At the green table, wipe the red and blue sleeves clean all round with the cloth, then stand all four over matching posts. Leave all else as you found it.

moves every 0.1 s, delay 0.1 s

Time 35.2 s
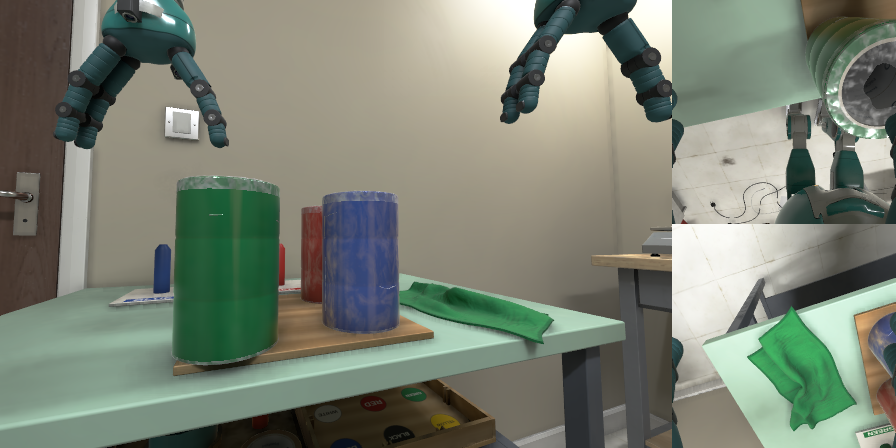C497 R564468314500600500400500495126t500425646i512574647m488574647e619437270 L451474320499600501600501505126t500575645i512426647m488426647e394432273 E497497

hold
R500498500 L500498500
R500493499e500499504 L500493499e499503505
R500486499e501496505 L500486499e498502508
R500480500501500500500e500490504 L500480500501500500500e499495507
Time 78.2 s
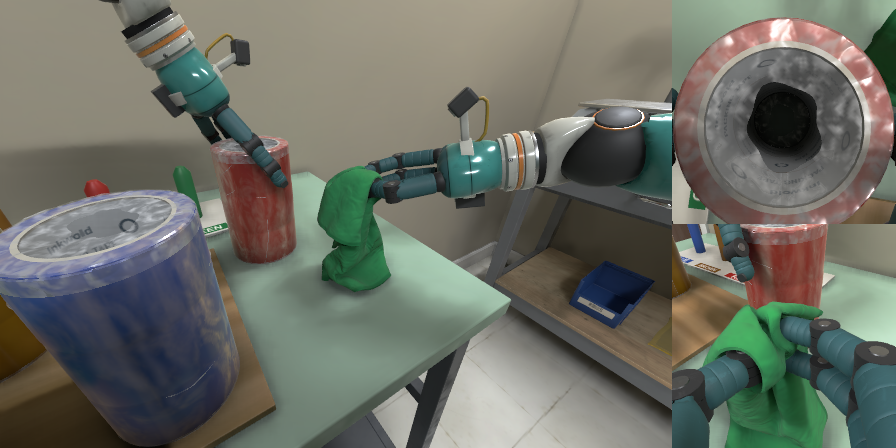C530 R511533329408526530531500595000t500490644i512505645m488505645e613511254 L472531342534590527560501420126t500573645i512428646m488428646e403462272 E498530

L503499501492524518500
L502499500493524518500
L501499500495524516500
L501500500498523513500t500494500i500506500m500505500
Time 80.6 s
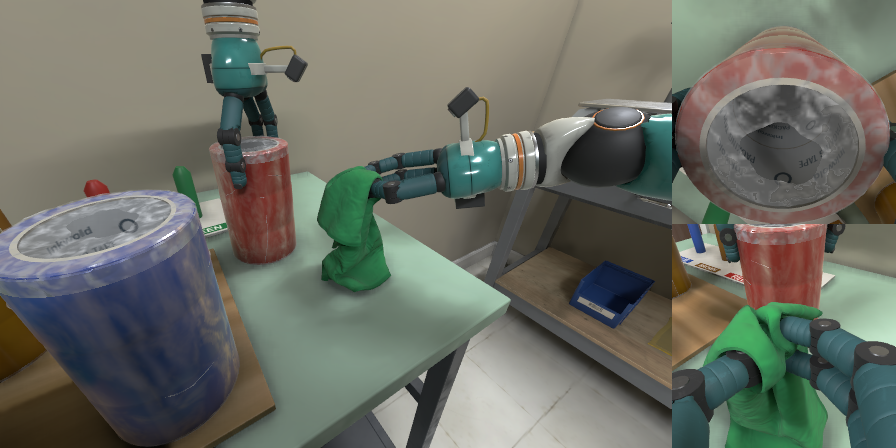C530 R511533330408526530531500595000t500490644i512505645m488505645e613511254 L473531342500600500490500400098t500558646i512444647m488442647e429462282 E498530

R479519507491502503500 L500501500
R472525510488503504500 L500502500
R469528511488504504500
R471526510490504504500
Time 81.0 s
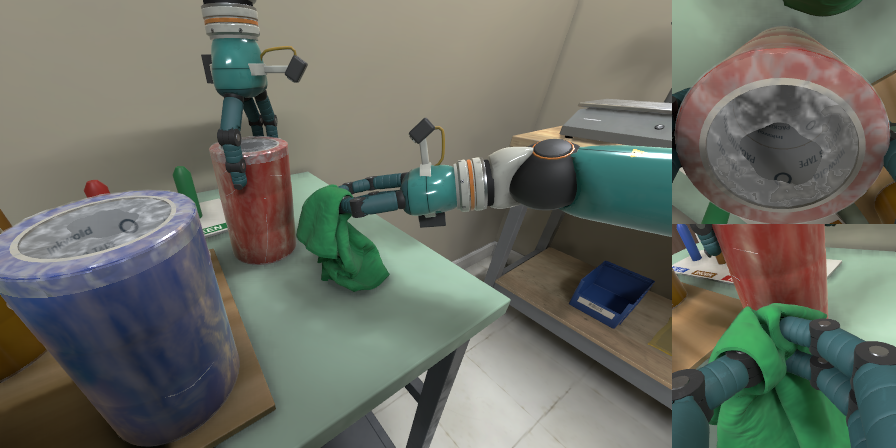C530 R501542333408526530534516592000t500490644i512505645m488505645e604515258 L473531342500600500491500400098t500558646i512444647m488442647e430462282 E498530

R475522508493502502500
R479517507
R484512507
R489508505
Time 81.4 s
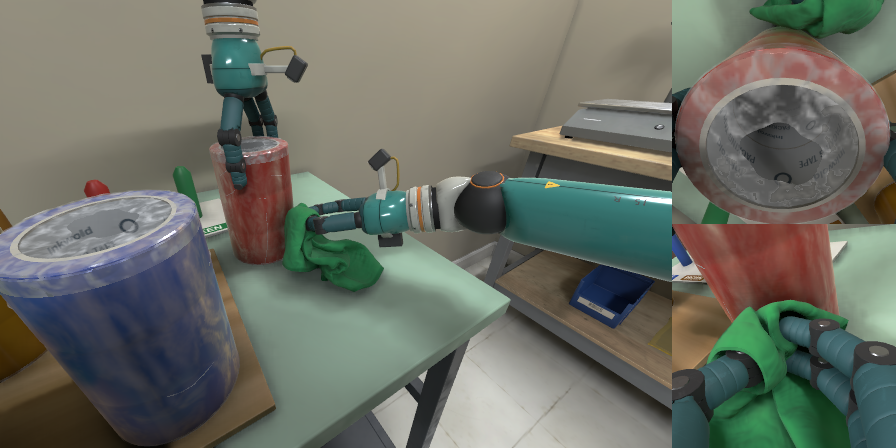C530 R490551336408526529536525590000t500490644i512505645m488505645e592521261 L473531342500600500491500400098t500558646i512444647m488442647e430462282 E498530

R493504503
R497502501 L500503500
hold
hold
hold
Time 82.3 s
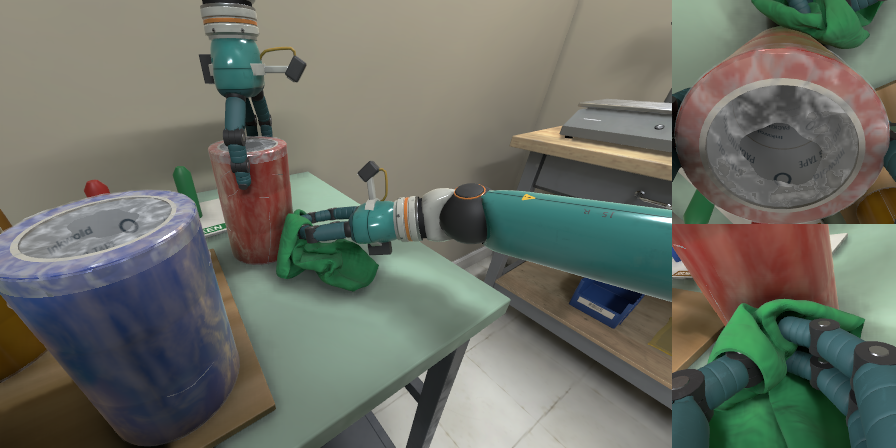C530 R488555337408526530536525590000t500490644i512505645m488505645e587523262 L472531342500600500509500400098t500558646i512444647m488442647e429462282 E498530

R499503498 L501502500499449500500
R500489498 L500502500499448500500
R500498499 L500502500499447500500e504496499
R500511499 L500502499499447500500
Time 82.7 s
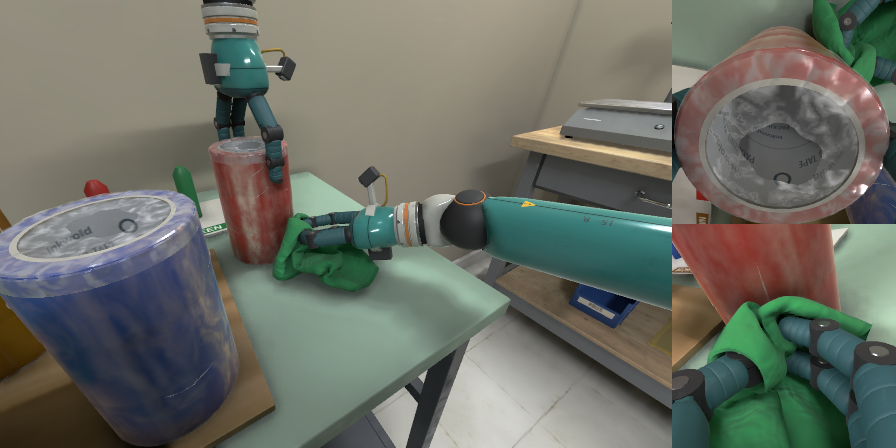C530 R488556337408526530536524590000t500490644i512505645m488505645e586524261 L472531343500600501574500433098t500557646i512444646m488442647e430461282 E498530

R501503499 L501502499499447500500
R501490500 L501502499499448499500
R501497501 L501502500499448499500
R501510500 L501502500499448500500
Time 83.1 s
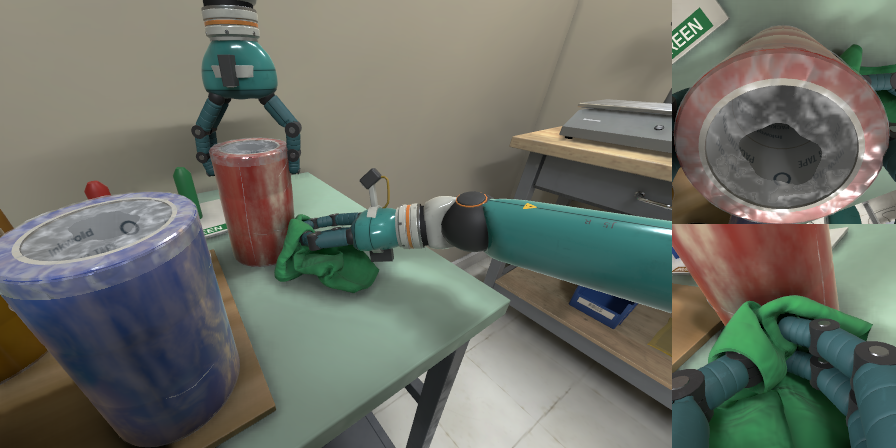C530 R488556336408526530536524590000t500490644i512505645m488505645e586525260 L472531342500600501600500505098t500557646i512443646m488442647e431459281 E498530

R501503500 L501502499499448499500
R501489501 L501502499499448499500
R501497502 L501502500499447500500
R500511502 L502502500500448500500e503494500
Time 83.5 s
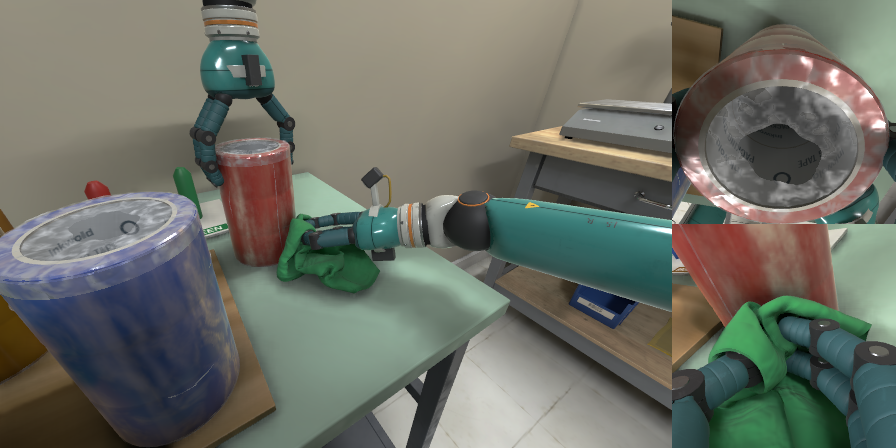C530 R489556337408526530536524590000t500490644i512505645m488505645e587525260 L472532342500600500567500574098t500557646i512443646m488442647e431458281 E498530

R500503501 L501502500500448500500
R499490501 L500502500500448499500
R499497502 L500502501500448499500
R498511502 L501502501499448500500
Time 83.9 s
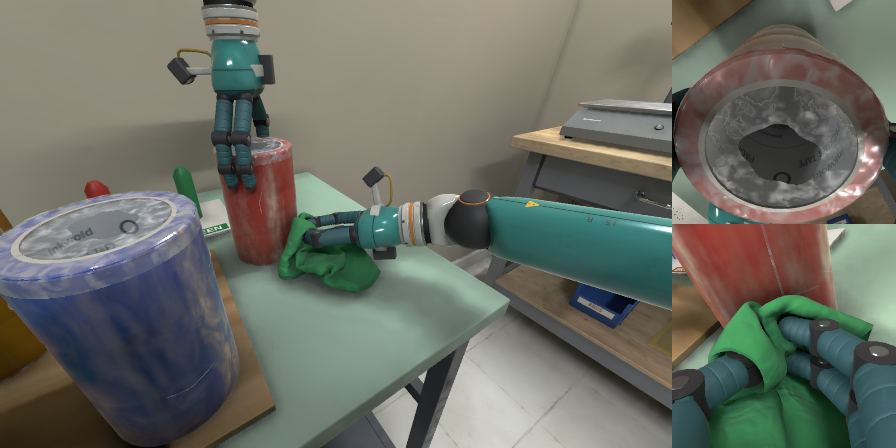C530 R490556337408526530536524590000t500490644i512505645m488505645e587525260 L472531342500600500496500600098t500557646i512443646m488442647e432456281 E498530

R498504501 L501502500499447500500
R499490501 L501502500500448500500
R498497501 L501502500500448500500
R497511501 L501502500499447499500e506493500
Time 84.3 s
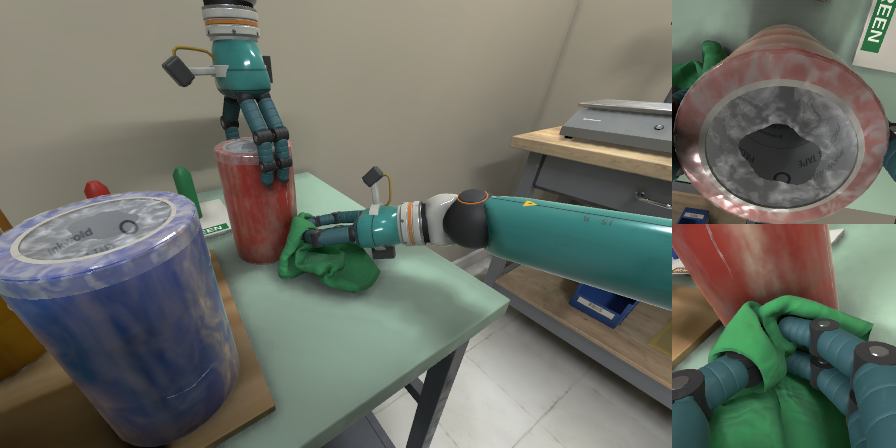C530 R489556338408526530536524590000t500490644i512505645m488505645e586525261 L472531342500600500427499569098t500557646i512443646m488442647e433454281 E498530

R497503501 L501502501499447499500
R497489501e505492505 L501502500499448500500
R498497501e501496503 L501502500500448500500
R498511500e493505498 L501502500500449499500
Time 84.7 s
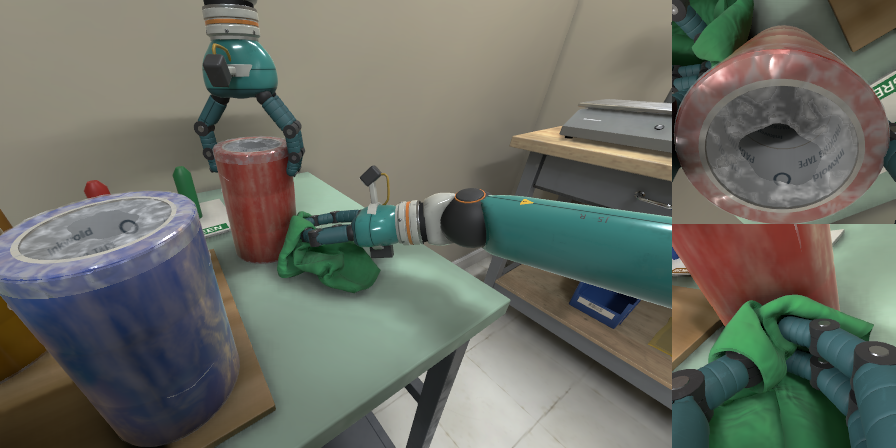C530 R489556338408526530536524590000t500490644i512505645m488505645e586524261 L472531342499600500400499497098t500557646i512444646m488442647e436451281 E498530

R497504499e497503499 L501502500500458499500
R498489500e506494503 L501502500499471499500
R499494500 L502502500499492499500
R500503501 L502502500500511500500
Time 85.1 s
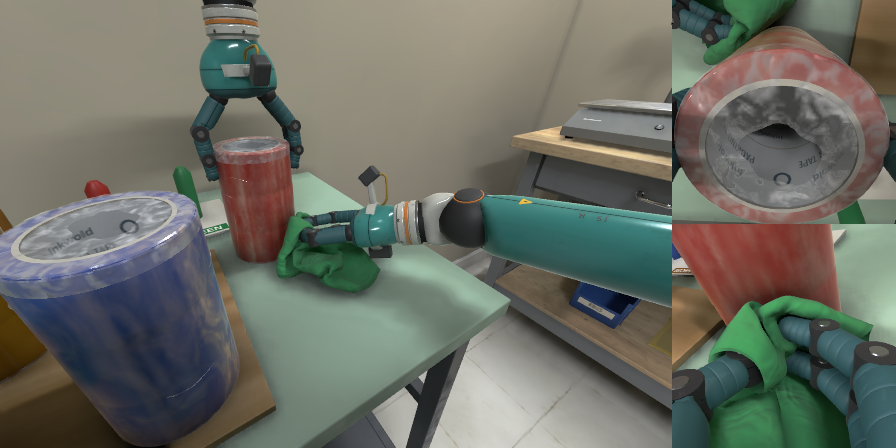C530 R488556338408526530536524590000t500490644i512505645m488505645e586524261 L472531342500600500415500447098t500557646i512444647m488442647e437449281 E498530

R500487501 L501502499501531500500
R500468501 L501502499500545499500
R500492501 L501502499500551499500
R501524501 L501502499500552500500
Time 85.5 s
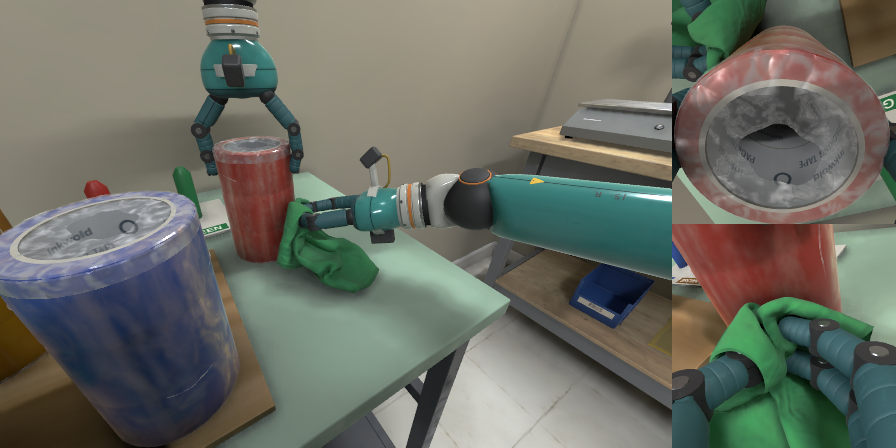C530 R489549338408526530536524590000t500490644i512505645m488505645e589520263 L472531343500600500400500494098t500557646i512444647m488442647e436450281 E498530

R500507500 L501502499500553500500
R500476500 L501502499500553499500
R500492501 L500502498500554499500
R500524499 L500502499500553500500
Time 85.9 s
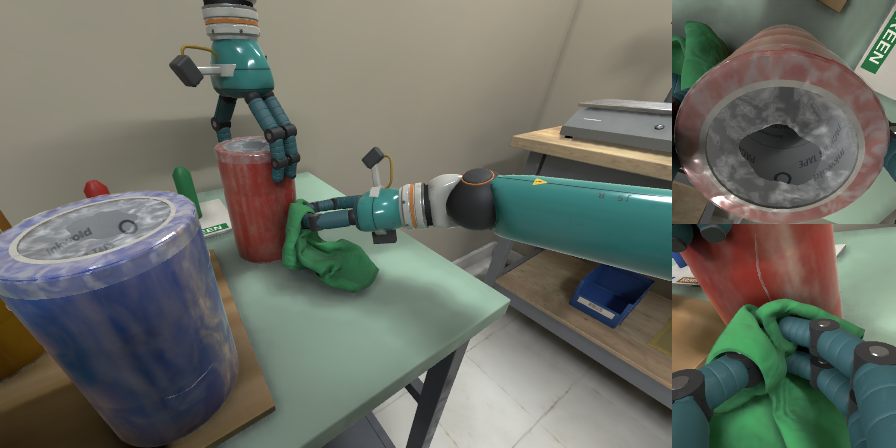C530 R489549338408526530536524590000t500490644i512505645m488505645e589521263 L472531343500600500424500565098t500557646i512444647m488442647e434453281 E498530

R500508499 L501502499500553500500
R500476500 L501502499500553500500
R500492500 L500502499500554500500
R499524498 L500502499500553500500
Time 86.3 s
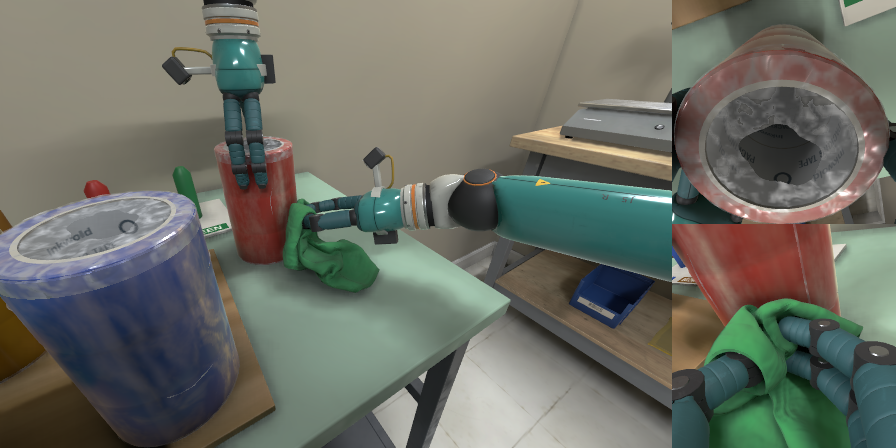C530 R490549337408526530536524590000t500490644i512505645m488505645e590521262 L472531342500600500492500600098t500557646i512444646m488442647e433455281 E498530

R498508498 L500502499500552500500
R499476500 L500502500501552500500
R499493501e503494503 L500502500501552499500
R498524500e488511495 L500502500500552500500
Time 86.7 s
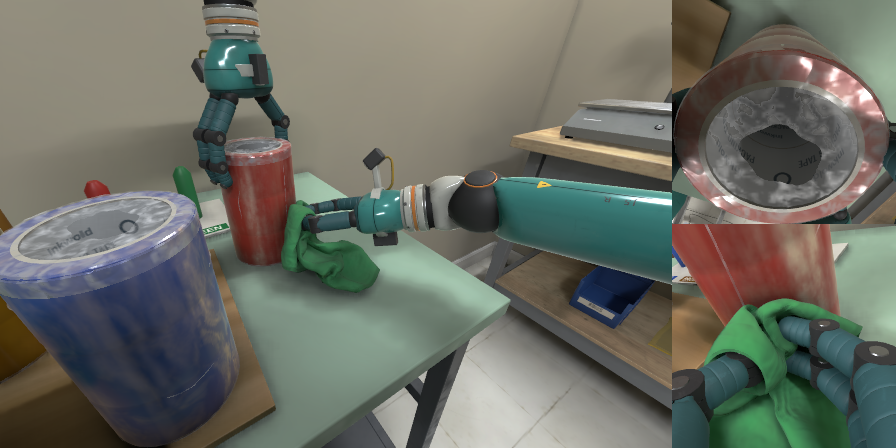C530 R489549337408526530536524590000t500490644i512505645m488505645e590521262 L473531342500600500564500577098t500557646i512443646m488442647e432457281 E498530

R498508499e497504499 L500502500501552500500
R498476500 L500502500501552499500
R498492501 L500502500500552499500
R498524500 L501502501500552499500e500502500
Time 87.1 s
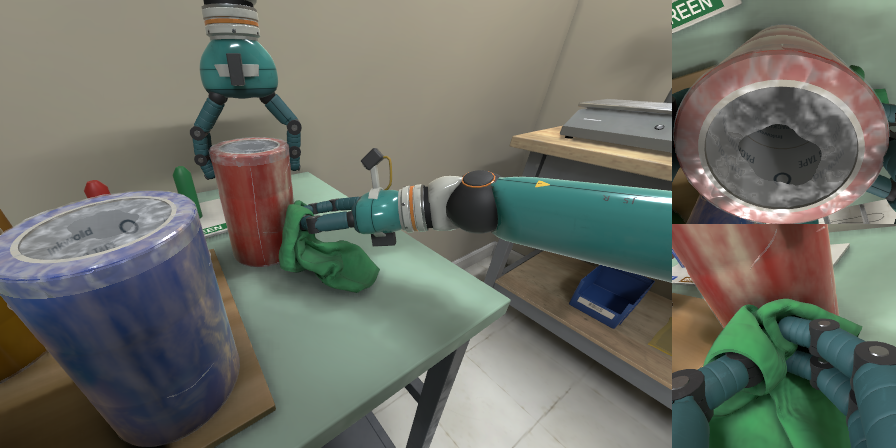C530 R488549336408526530536524590000t500490644i512505645m488505645e590521262 L472531342500600500600501510098t500557646i512443646m488442647e431459281 E498530

R499507500 L501502501501552499500
R499475502 L501502500501552499500
R499493503 L501502499500552499500
R499525501 L500502500499552499500
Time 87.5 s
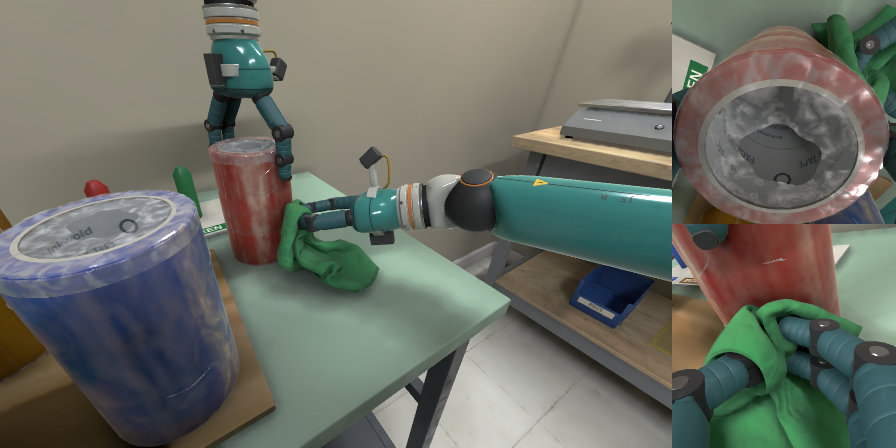C530 R488549337408526530536524590000t500490644i512505645m488505645e590521262 L473531342500600501578501438097t500557646i512443646m488442647e430460282 E498530

R498508501 L500502500500552499500
R499476502 L501502500500553499500
R500493503 L501502499500552500500
R500526501 L500502499500550500500
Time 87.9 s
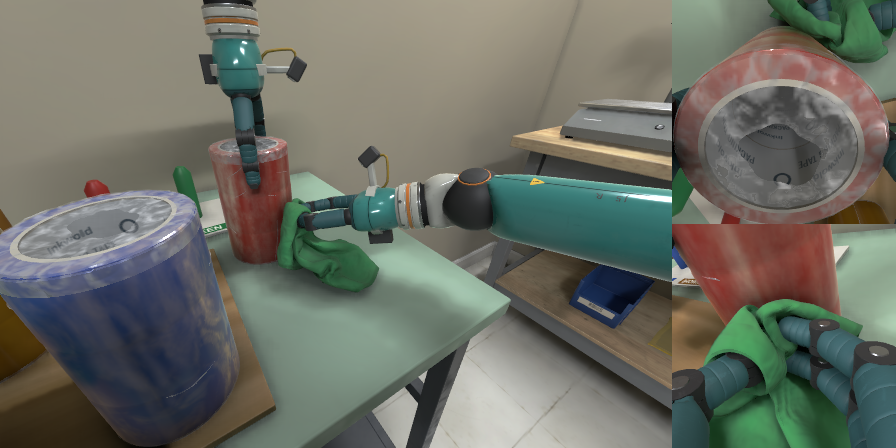C530 R488549337408526530536524590000t500490644i512505645m488505645e589521263 L473531343500600501512501401097t500557646i512443646m488442647e430462282 E498530

R499508500 L499502500499541500500
R499473501 L499502500499531500500
R500471502 L500502500500517500500
R500491500 L501502499
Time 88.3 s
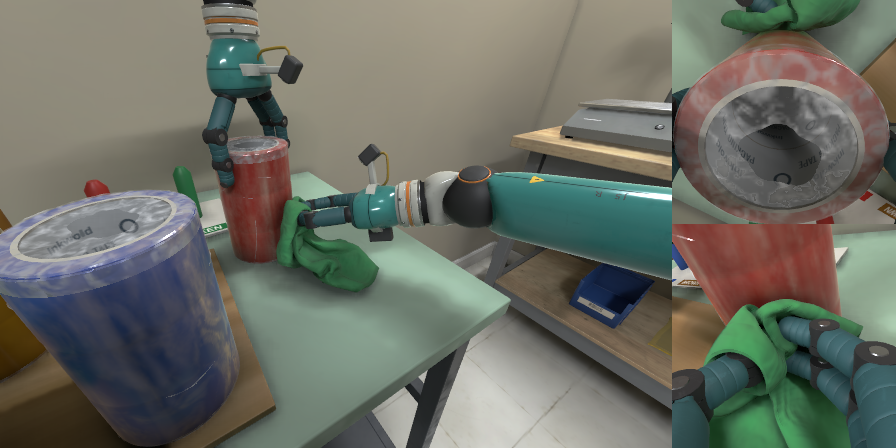C530 R488547338408526530536524590000t500490644i512505645m488505645e589521263 L472531343500600500459500409097t500557646i512443646m488442647e430463282 E498530

hold
hold
hold
R500500500
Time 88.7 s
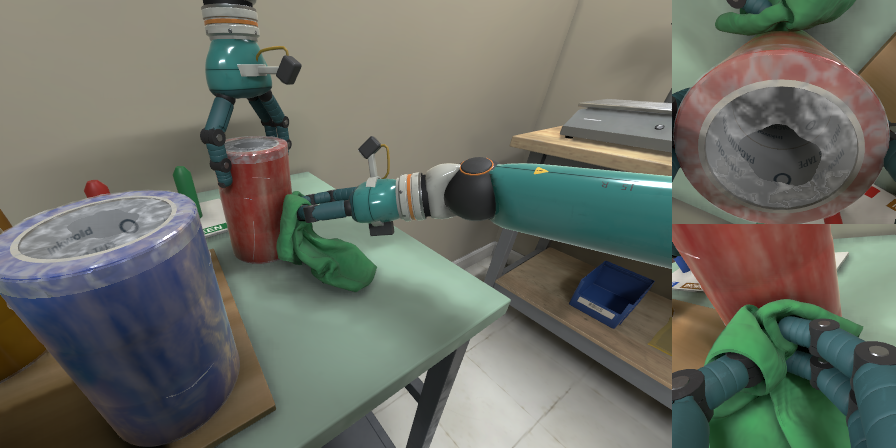C530 R488547338408526530536525590000t500490644i512505645m488505645e590519264 L472531343500600501457500410097t500557646i512443646m488442647e429463282 E498530

R500487501 L501502499499496500500
R499465501e513474512 L501502500499489500500
R498462501e514471513 L501502500500480500500
R498479500e507484507 L500502500500472500500
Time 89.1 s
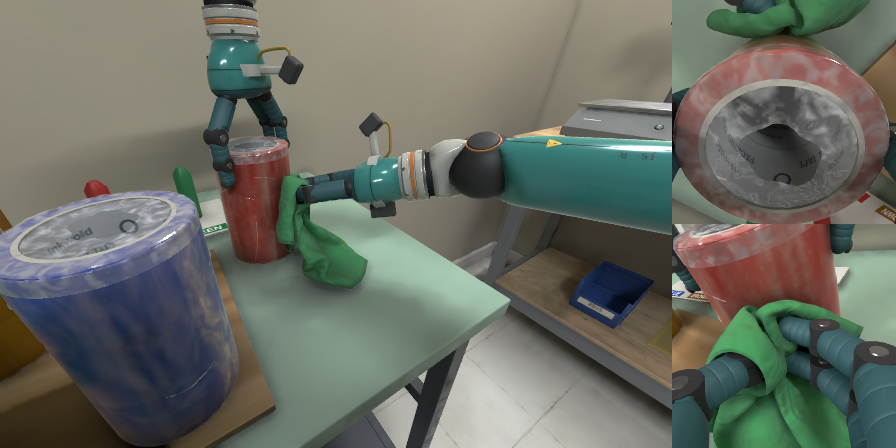C530 R488537338408526530536524590000t500490644i512505645m488505645e593514266 L472531343500600501467500406097t500557646i512443646m488442647e430463282 E498530

R498488499499500501500e504491504 L500502499499468500500
R499477500e507484506 L501502500499466500500
R499483500 L501502500499466500500
R498510499 L500502500499467500500
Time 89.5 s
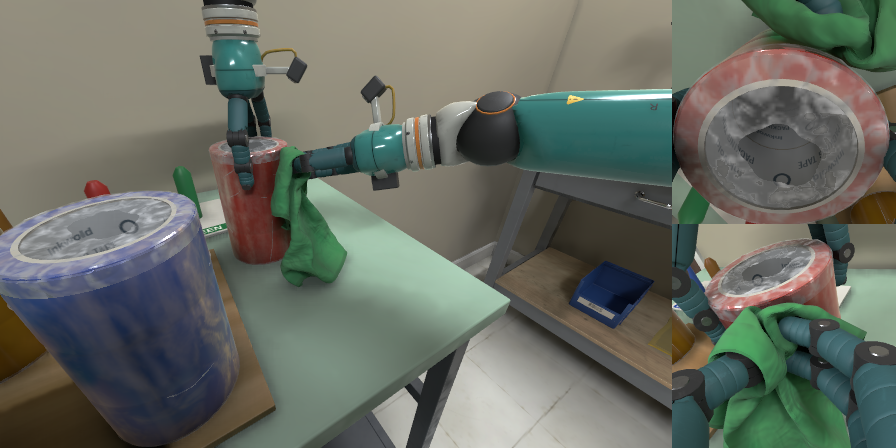C530 R488528338408526530536525590000t500490644i512505645m488505645e596507269 L473531343500600501512501401097t500557646i512443646m488442647e430462282 E498530

R498530498 L500502499499462500500e502495500
R499535498 L500502499499454500500
R499539499 L500502500499449500500
R499548499 L500502500499448500500
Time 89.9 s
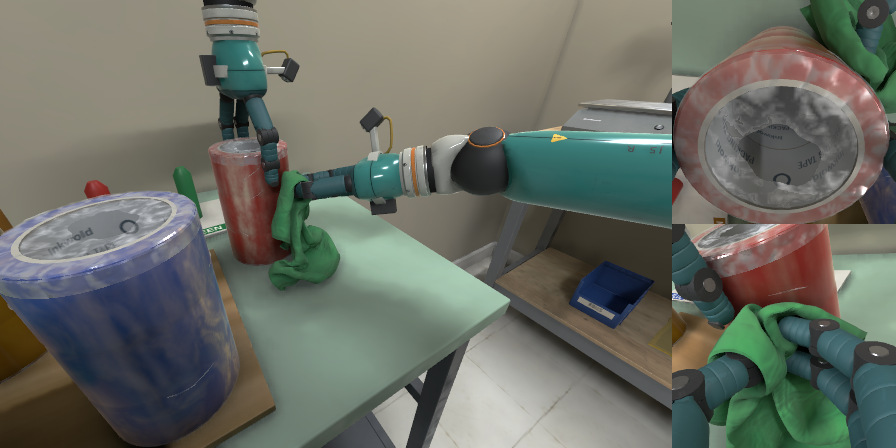C530 R488540337408526530536525590000t500490644i512505645m488505645e594513266 L472531343500600501566501425097t500557646i512443646m488442647e430460281 E498530

R500530498 L500502499499447499500
R500489499 L501502499499447499500
R500462500 L501502500499447499500
R501463500 L502502500499447499500
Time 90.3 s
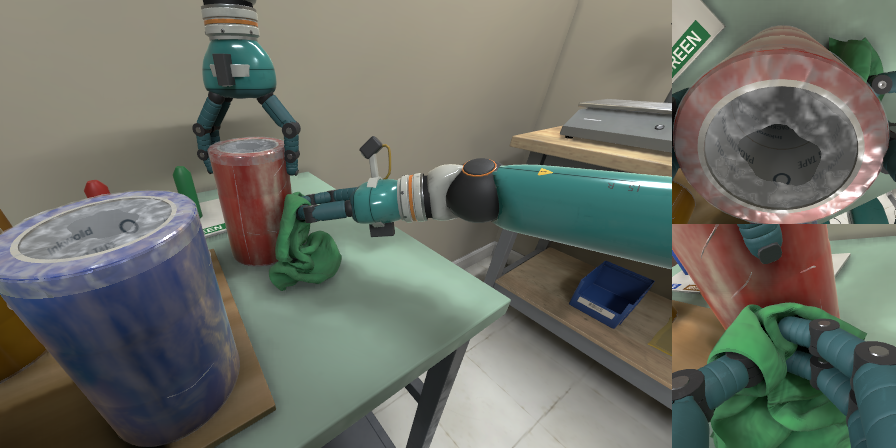C530 R488544337408525530536525590000t500490644i512505645m488505645e591519263 L472531342499600501600501492097t500557646i512443646m488441647e430459281 E498530

R501467500 L502502499499451499500
R501465500 L502502499499459499500
L501502500500465499500
R500508501 L501502500500466499500
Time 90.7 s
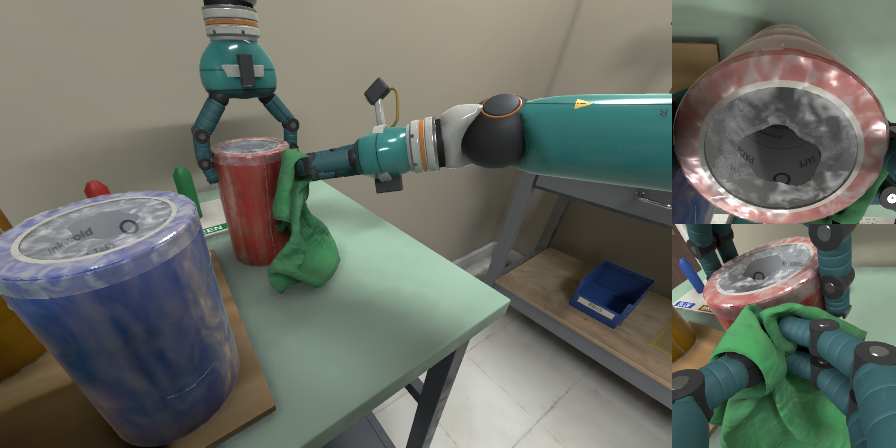C530 R489528337408526530536525590000t500490644i512505645m488505645e597508268 L472531342500600500584500555097t500557646i512443646m488442647e431459281 E498530

R500514501 L502502500500466499500
R500492501 L502502500500466499500
R500487501 L502502500500466500500e502494499
R500509501 L501502500500466500500
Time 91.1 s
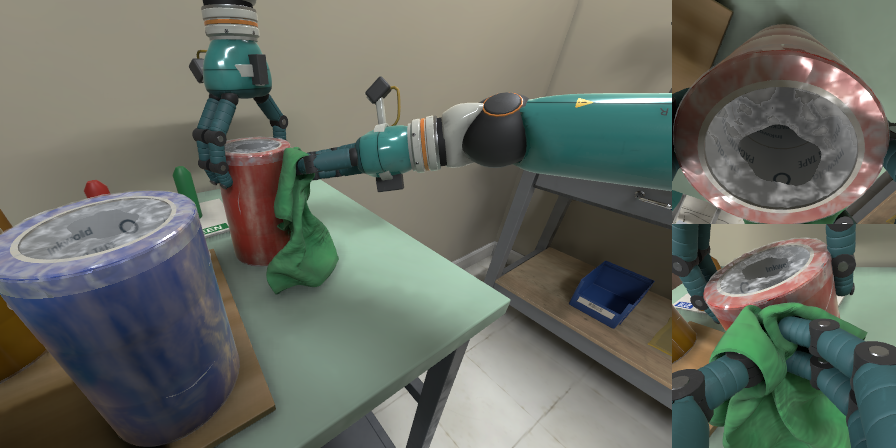C530 R489528337408526530536525590000t500490644i512505645m488505645e597508268 L472531342500600500548500588098t500557646i512443646m488442647e431458281 E498530

L502502500500466499500
R499493501e502491504 L501502500500466499500
R499493502 L501502500500462500500
R499523502 L501502500500454500500
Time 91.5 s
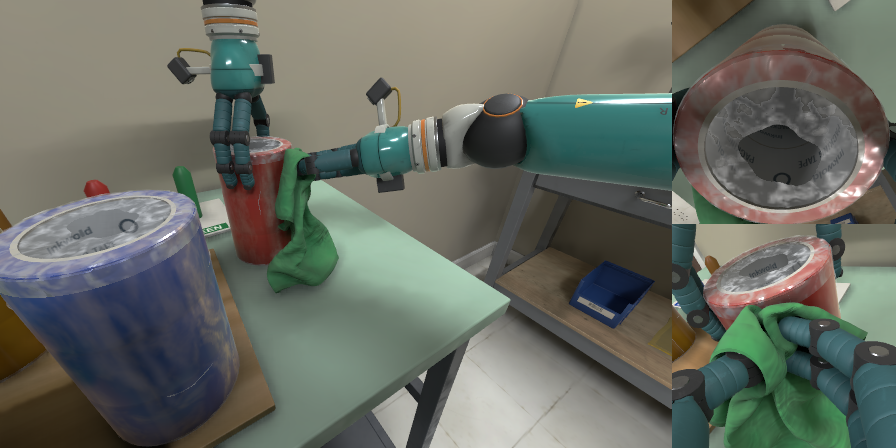C530 R489529337408526530536525590000t500490644i512505645m488505645e597508268 L472531342500600500501500600098t500557646i512443646m488442647e432456281 E498530

R499540500 L502502500500449499500
R499528501 L502501500500448499500
R498525502 L501501501499447500500
R497539502 L501502501499447500500
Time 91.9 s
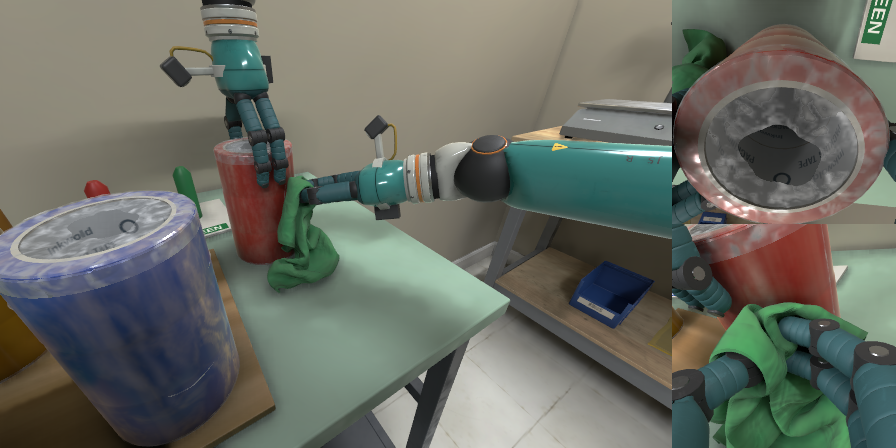C530 R489541338408525530536525590000t500490644i512505645m488505645e594515265 L472531342500600500434500575098t500557646i512443646m488442647e433454281 E498530

R497528501 L501502500500447500500
R497488500 L501501500500448500500
R497466501 L501501500499448500500
R497474501 L501501501499448499500
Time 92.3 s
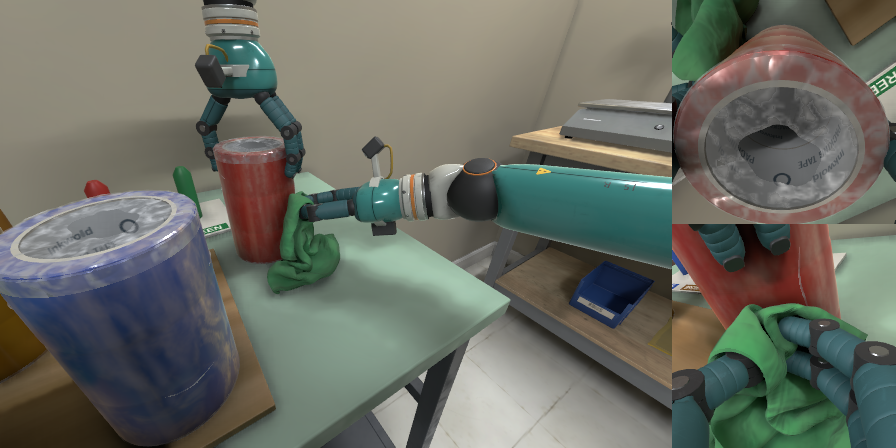C530 R489544338408525530536525590000t500490644i512505645m488505645e590519263 L472531342500600500400500507098t500557646i512444646m488442647e434452281 E498530

R497484500 L501501501500454500500e506494499
R497484500 L501501500500464500500
R498498500 L501501500500480500500
R499528500 L501501500500501500500
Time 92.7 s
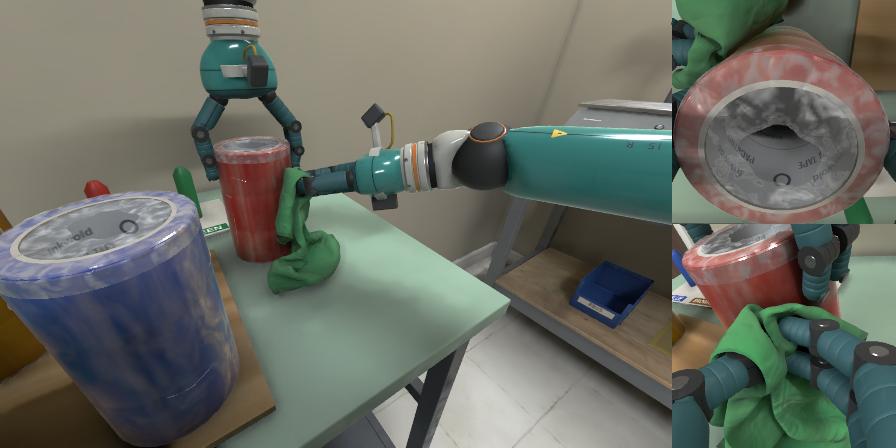C530 R488536338408526530536525590000t500490644i512505645m488505645e593513266 L472531342500600500414500449097t500557646i512444646m488442647e436450281 E498530

R500530499 L501501500500521500500
R500499500 L501501499500539500500
R501490501 L501501499500550500500
R501516500 L501501499500554500500
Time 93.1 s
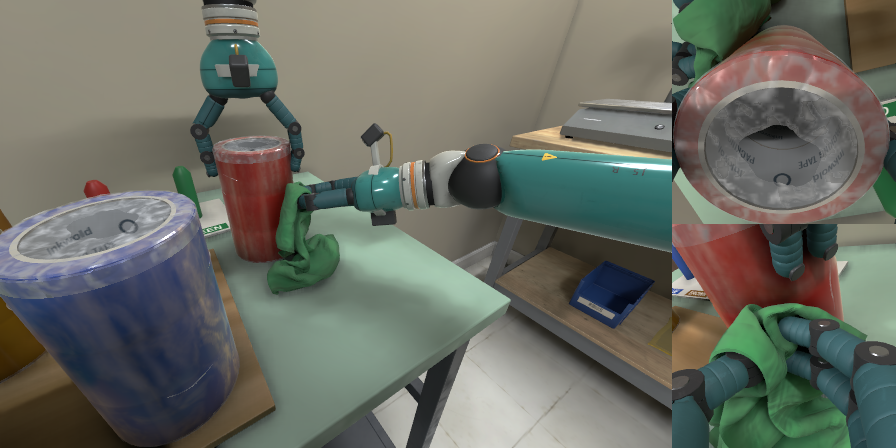C530 R488541338408525530536525590000t500490644i512505645m488505645e591517264 L472531342500600501401500486097t500557646i512444646m488442647e435450281 E498530

R500521499 L501502499500553500500
R500489500 L500502499500553500500
R500471501e513478510 L500501499500554500500
R499482500 L500502499500554500500
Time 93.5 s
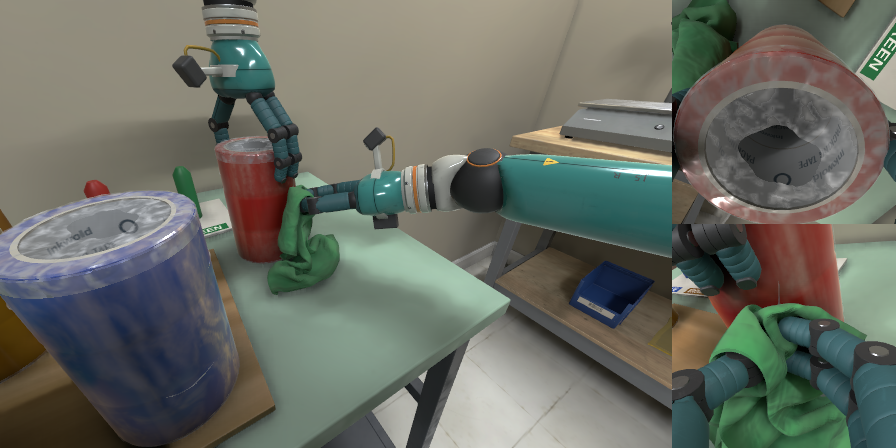C530 R489541338408525530536525590000t500490644i512505645m488505645e592518264 L472531343500600500420500560097t500557646i512444646m488442647e434453281 E498530

R499483499 L501502499500550500500t500464497i500531499m500530499
R499466499 L501501499500542500500
R499468500 L501501499500537500500
R499499500 L501502499501535500500
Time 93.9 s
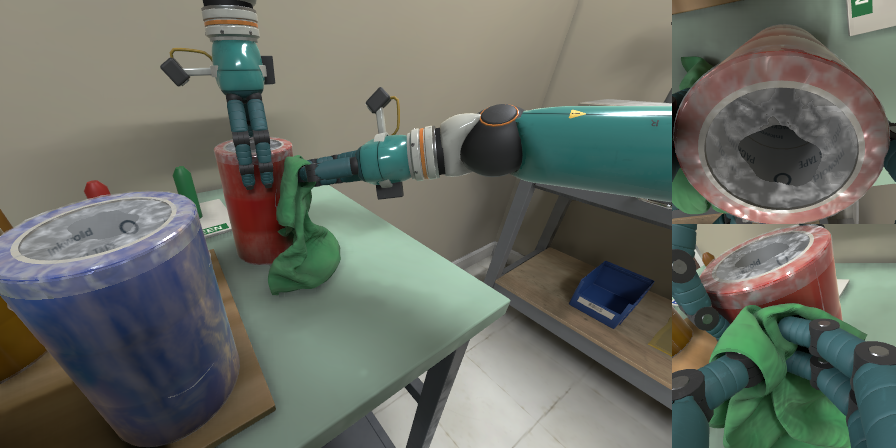C530 R489530337408526530536525590000t500490644i512505645m488505645e596509267 L472532342500600500475500597097t500557646i512444646m488442647e433456281 E498530

R499509500 L501502500501534500500
R498491500 L501501500500534500500
R498487501 L501501500500535500500
R498508500 L501501500501535500500e499499500
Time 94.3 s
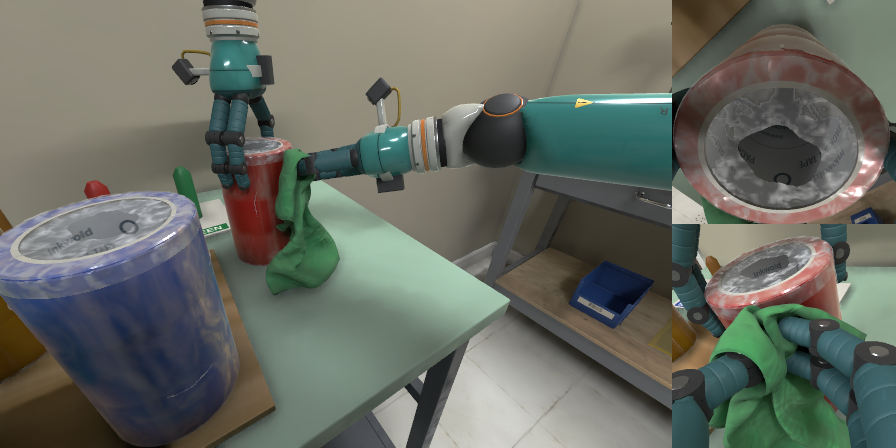C530 R489529337408526530536525590000t500490644i512505645m488505645e597508268 L472532342500600499524501597097t500557646i512443646m488442647e432457281 E498530

R499513499 L501501499501534500500
R498492500 L501501500501534499500
R498487501 L501501500501535499500
R498509500 L501501500501535499500
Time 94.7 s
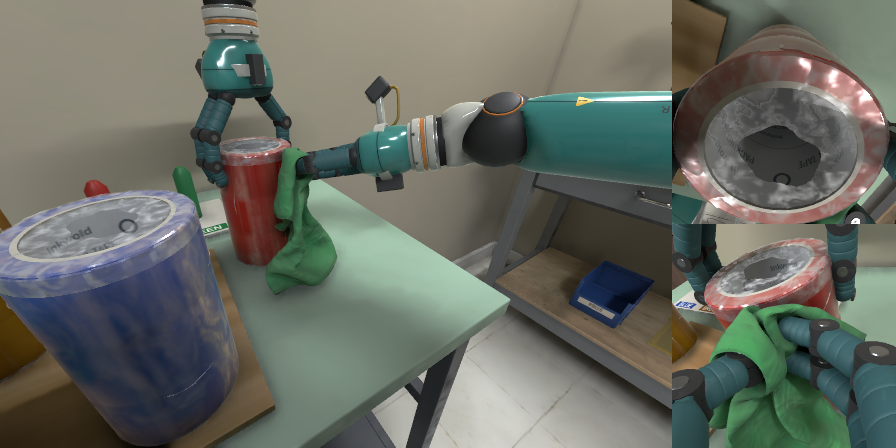C530 R489528337408526530536525590000t500490644i512505645m488505645e597507268 L472531342500600500568500573097t500557646i512443646m488441646e431457281 E498530

R498527500 L502501501501539499500
R498529501 L502501501501546499500
R498531501 L501501501501551499500
R498540501 L501501501501554499500
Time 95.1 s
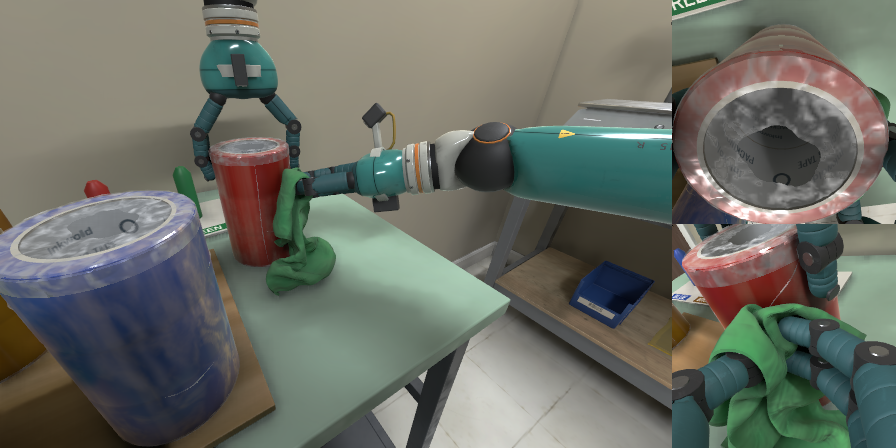C530 R488538336408526530536525590000t500490644i512505645m488505645e595513266 L472531342499600500598501520097t500557646i512443646m488441646e431459282 E498530

R498526501 L501501500501554499500
R498489501 L501501500500553499500
R499467503 L501501500500554499500
R499470502 L501502500500554499500e499501499
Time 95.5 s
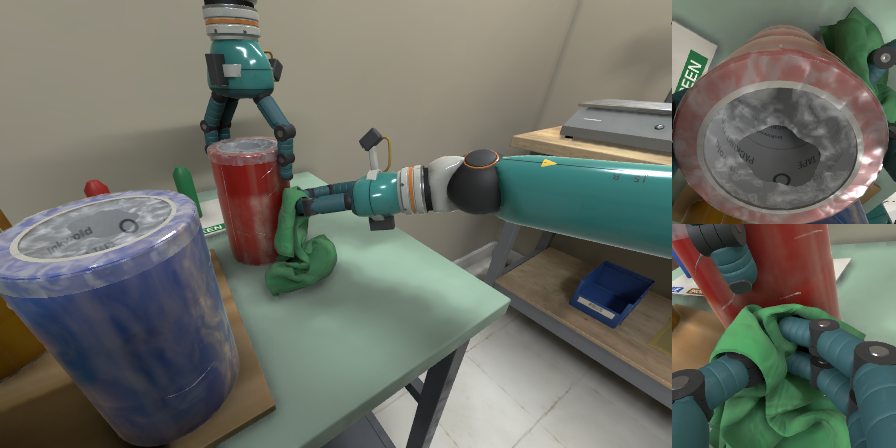C530 R488541337408525530536525590000t500490644i512505645m488505645e592518264 L472531342499600500583501445097t500557646i512443646m488441646e430460282 E498530

R499475501 L501502499500549499500
R499468502 L501501499499542499500
L501501500499536499500
R500508501e498502500 L501502500500534499500
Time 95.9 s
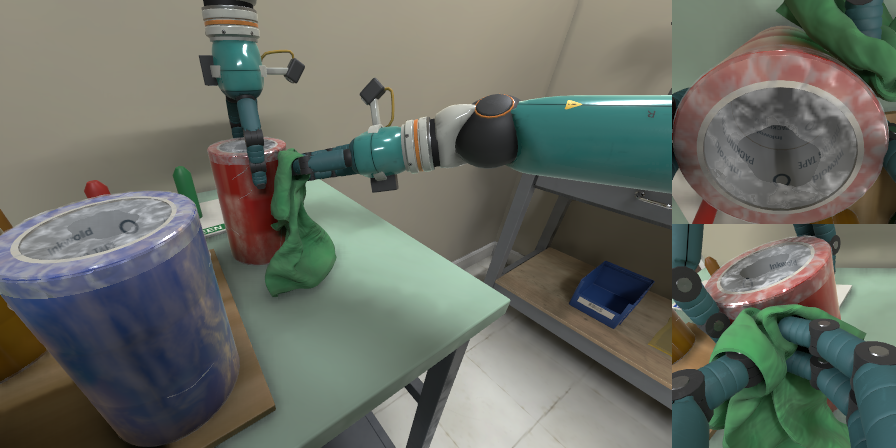C530 R487529338408526530536525590000t500490644i512505645m488505645e596508268 L472531343499600500530501405097t500557646i512443646m488441646e430461282 E498530

R500514501e497507498 L502502499499535499500
R500491501e502493503 L501501499499534500500
R500486502e503491504 L501501499500533500500
R500508502e496507497 L501501499499530500500
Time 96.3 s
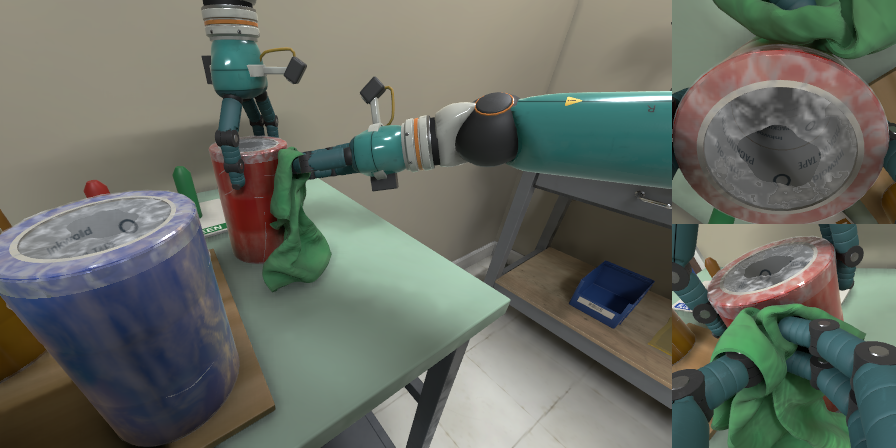C530 R487528338408525530536525590000t500490644i512505645m488505645e596507269 L472531343500600501481501402097t500557646i512443646m488441646e430462282 E498530

R499523500 L500502499499522500500
R500514500 L501501499500512500500
hold
L501501499499501500500
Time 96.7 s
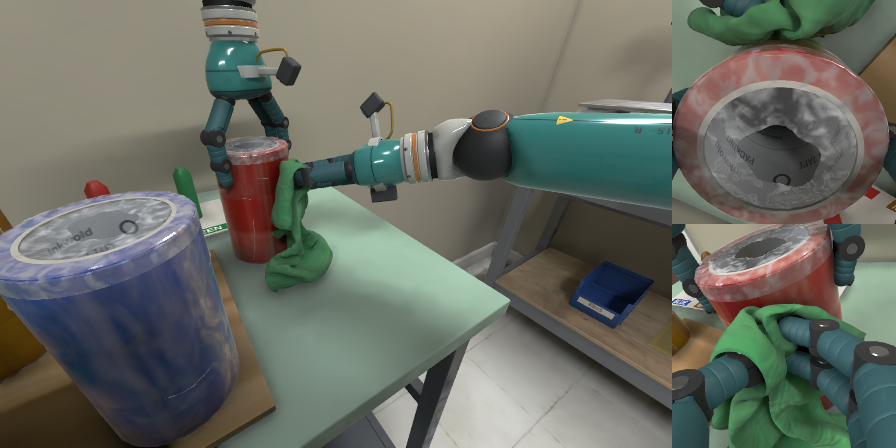C530 R488534338408526530536525590000t500490644i512505645m488505645e595511267 L472532342500600501457501410097t500557646i512443646m488441646e429462281 E498530

hold
hold
R499486501 L501502500500493500500
R498476501 L501503501499484500500
